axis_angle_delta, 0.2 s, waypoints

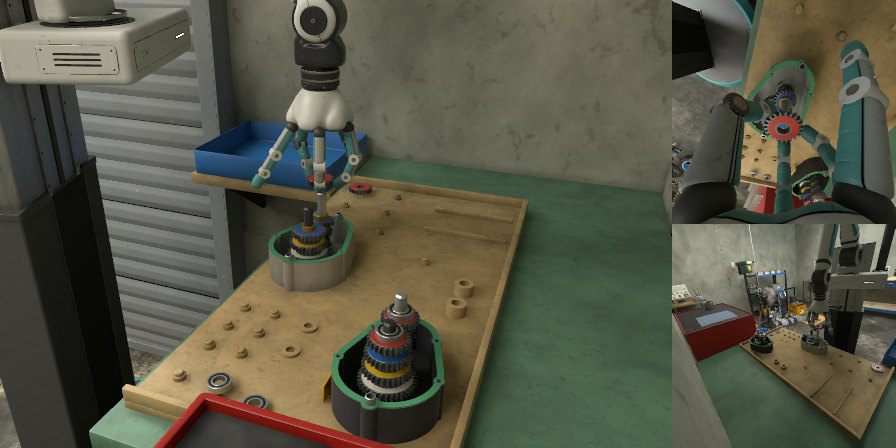R 443 -71 165, -1 -1 -100, 63 -77 0, 42, tips 0 -29 146, 94 -31 144, 17 24 147, -17 24 147, -100 -32 140. Base. Camera 527 -1002 527, -6 90 -43, 100 6 0

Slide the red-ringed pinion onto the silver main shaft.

position: 0.0 0.0 -0.1; rotation: -0.73 0.69 -0.01 0.4; gripper: 2.8; thumb: 0.0 0.7 -0.3; index: 0.0 0.0 0.0; middle: -0.4 -0.5 -0.2; ring: 0.4 -0.6 -0.3; little: 0.0 0.0 0.0
base: 0.0 0.0 0.0
